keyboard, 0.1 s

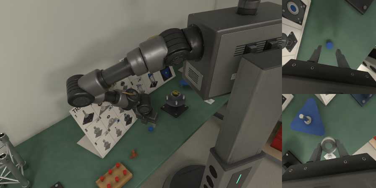R 422 774 1103, -7 94 32, 98 0 22, 45. L 11 821 766, 12 96 26, 90 0 -43, 47. Base. Camera 885, -3 62 78, 100 4 0

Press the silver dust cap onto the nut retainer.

R> a17 r5 s11 q4 x10
